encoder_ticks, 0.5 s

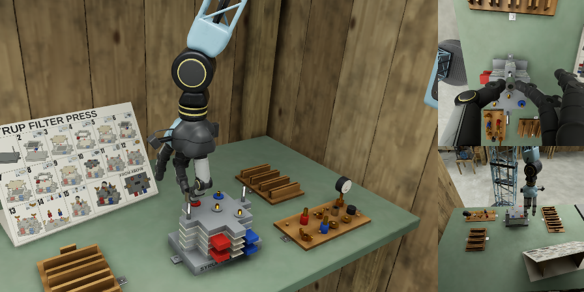R joints -34 63 14 98 -37 22 52, 528 468 1043, 2 1 -100, 92 40 2, 15, tips 0 -21 175, 30 95 176, 0 17 178, -30 103 174. Torso joints 904. Base. Camera -208 553 1481, 90 -18 -40, -17 -98 6
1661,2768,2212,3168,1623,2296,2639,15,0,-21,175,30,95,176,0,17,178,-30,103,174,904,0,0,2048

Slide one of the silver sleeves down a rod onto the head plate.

1656,2781,2206,3160,1622,2288,2640,0,0,-12,172,30,95,176,0,1,172,-30,107,170,904,0,0,2048
